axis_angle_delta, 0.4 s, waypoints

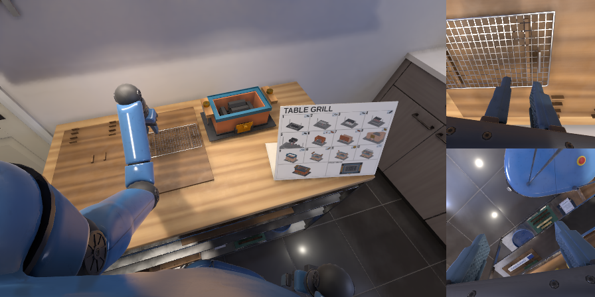R 175 -214 839, 0 0 -100, 0 100 0, 94. L 567 439 965, 22 5 -97, -25 97 0, 29. Base. Camera 101 18 1589, 57 14 -81, 24 -97 0

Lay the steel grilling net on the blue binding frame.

right position: 0.0 0.0 0.0
left position: -1.9 2.3 -3.1; rotation: 0.06 -0.10 0.99 14.0
base: 0.0 0.0 0.0
